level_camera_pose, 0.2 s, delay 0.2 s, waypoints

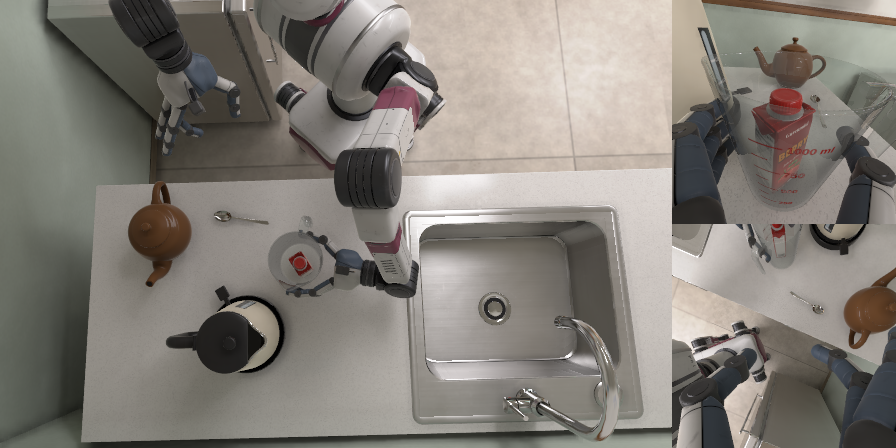R -238 788 324, 17 94 -30, -87 0 -49, 59, tips 0 -39 145, 23 102 129, 0 38 146, -23 103 129. L -96 1023 72, -97 17 15, 15 0 99, 114, tips 0 68 145, 23 -67 146, 0 -63 147, -23 -60 147. Camera 1101, -1 99 16, 100 1 0
R441697331517594470413500451059t500500500i500500500m500500500r500500500 L476756268403517515515500599114t500500500i500500500m500500500r500500500

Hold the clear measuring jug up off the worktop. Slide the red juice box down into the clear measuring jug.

R440697332517594470413501451059r500499500 L476756268403518515515500599126t500508500i500492500m500489500r500487500
